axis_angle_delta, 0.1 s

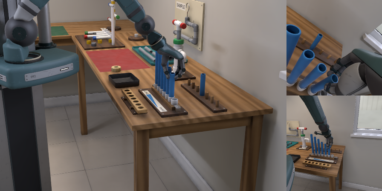R 399 445 939, -4 3 -100, 68 73 -1, 13, tips 15 32 124, 24 60 125, 7 60 125. Base. Camera 1358 -743 1408, -64 68 -34, 73 69 0

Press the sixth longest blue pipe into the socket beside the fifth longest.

position: -0.1 0.1 0.0; rotation: 0.58 -0.41 0.71 0.3; gripper: 0.0; thumb: 0.1 1.8 -0.6; index: -0.2 -0.9 -0.3; middle: -0.1 -0.9 -0.4
base: 0.0 0.0 0.0
